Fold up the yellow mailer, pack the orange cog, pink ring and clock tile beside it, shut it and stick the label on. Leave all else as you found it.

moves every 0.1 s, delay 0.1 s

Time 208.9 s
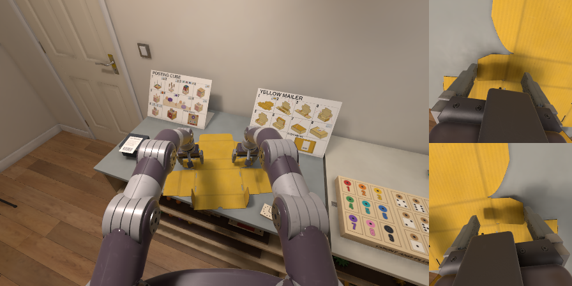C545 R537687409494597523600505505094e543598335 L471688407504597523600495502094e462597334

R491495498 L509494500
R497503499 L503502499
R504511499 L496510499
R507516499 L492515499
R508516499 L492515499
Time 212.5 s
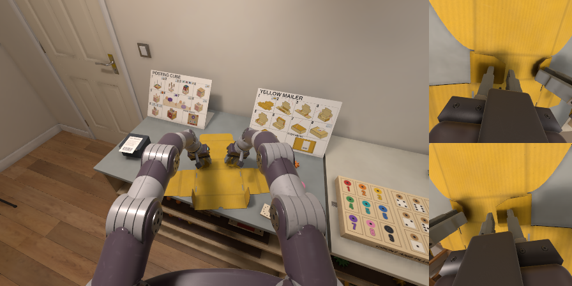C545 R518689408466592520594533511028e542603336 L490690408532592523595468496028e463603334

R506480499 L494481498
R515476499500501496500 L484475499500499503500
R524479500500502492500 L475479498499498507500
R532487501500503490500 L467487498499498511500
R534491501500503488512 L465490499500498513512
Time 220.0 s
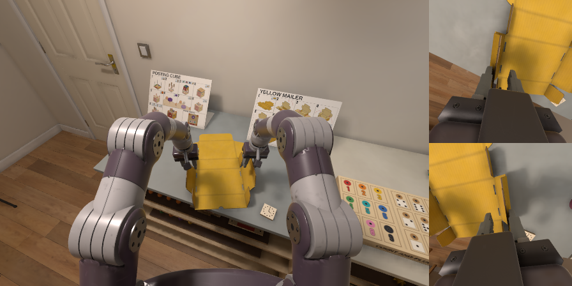C545 R537665383492599512600507505034e545568320 L475665381506599513600493503034e462568318

R473498498 L526498500
R480500498 L520500500
R508499500 L491499499501500499500
R538496501 L462496498
R550499501 L450499497
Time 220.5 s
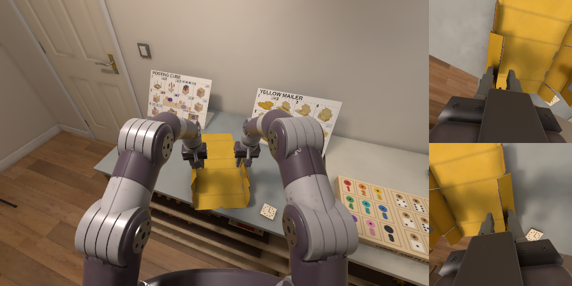C545 R533664383493599512600507505030e540568319 L479665381506599512600493503030e466569318

R549502501 L451502497
R542501501 L458501497
R533497500 L467497497
R518497499 L481496498
R506498499
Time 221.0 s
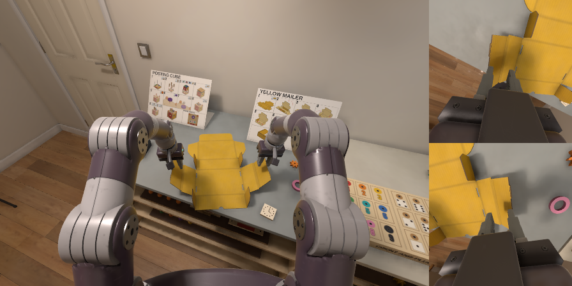C545 R555664384492599512600507505030e553568319 L458665380507599513600493504030e454566317

L498499499
hold
R499499497500500500470 L503499500500503500540
R497500487 L521498503502514499540
R495500477 L540498505504527498540
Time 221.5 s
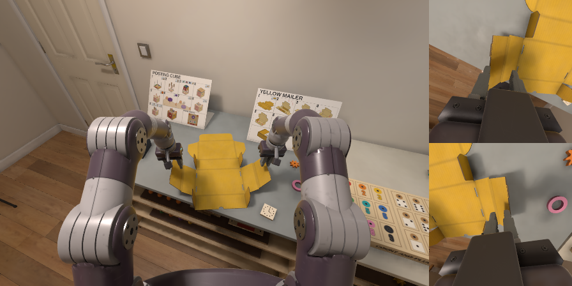C545 R555664383493599512600507505001e553568319 L459664380507599512600493499057e453566317

R494500473500500499500 L547498506505533497517
R494500472 L548498506506534497500
R494501472499500499500 L548503505506534497500
R494500473e498496494 L547509503505534496500e517512511
R494500474499500499500 L543516501505534496500
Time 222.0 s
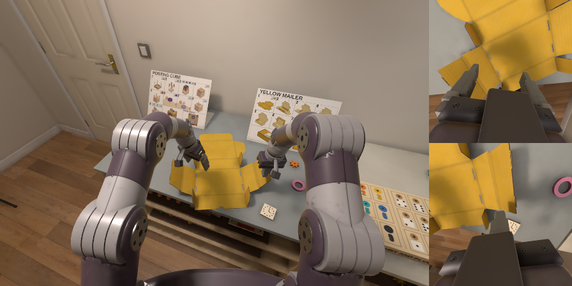C545 R552664369494599512600505505000e551561312 L484665384520597513580492441087e462570319

R493501473 L541522498506534497500
R492502473499500499500 L540525496506534497500
R491503474 L539525496505534496500
R488505476499500499500 L538525496505534496500
R486507478 L535527496505531496500
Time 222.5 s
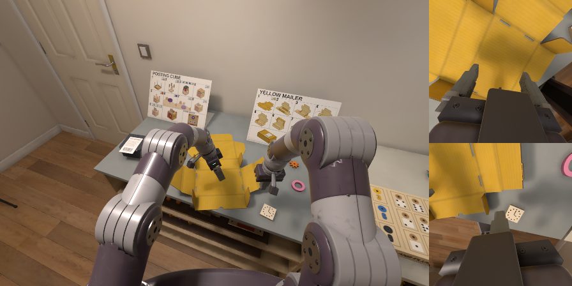C545 R547667355496599511600504505000e549557305 L506678383531595505528496404087e471582325

R484510480 L523529497504519498500
R483512482499500499500 L511530498502507499500
R483513483 L504523499
R484515485 L500515500
R489520489500500499500 L499510499
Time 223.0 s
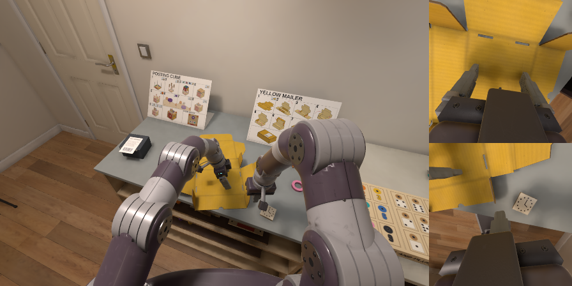C545 R539674345497599510600502505000e544557303 L515693383534594501504500400087e477596329

R493523493 L499508499
R496525496499500499500 L499506499
R499523499 L499507499
R500515500
hold
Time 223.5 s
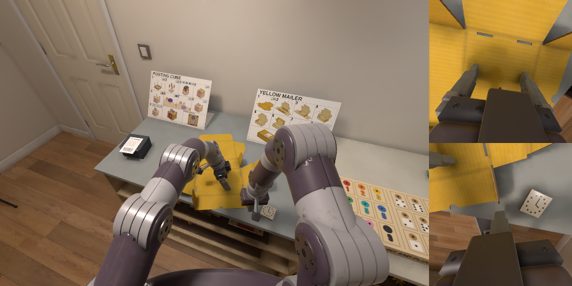C544 R536686343499600508600500504000e540565311 L515695383534594502504500400087e477599331

hold
hold
hold
R499499501
R499499502
hold
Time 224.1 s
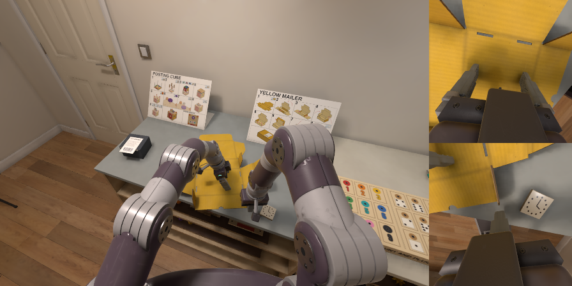C544 R536687344499600509600500504000e540566312 L515695384534594502504500400087e477599331

hold
hold
R500500507
R500499513
R499493514
R499486513
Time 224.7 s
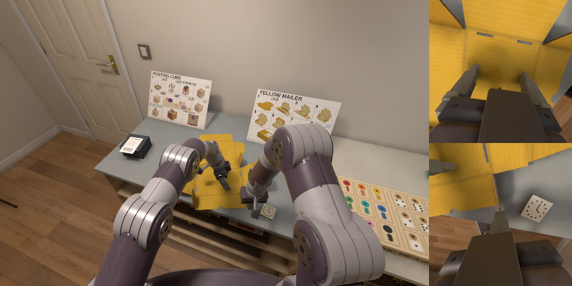C544 R536687347499600509600500505000e540567313 L515695384534594502504500400087e477599331

R499484516500500500500
R499485518499500500500
R499488520499500500500
R499490522499500500500
R499493524498500500500
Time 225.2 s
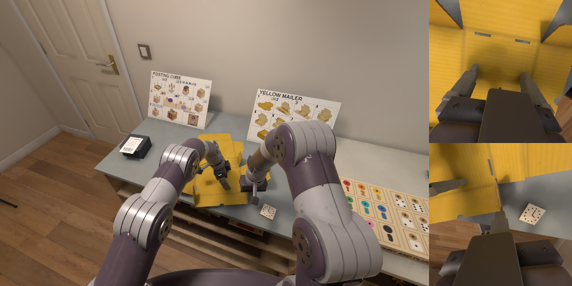C544 R536679355499600506600500505000e541565313 L515695384534594502505501400086e477599331

R499497525497500500500
R499501524497500500500
R499504522497500500500
R499508519496500500500
R499510516496500499500
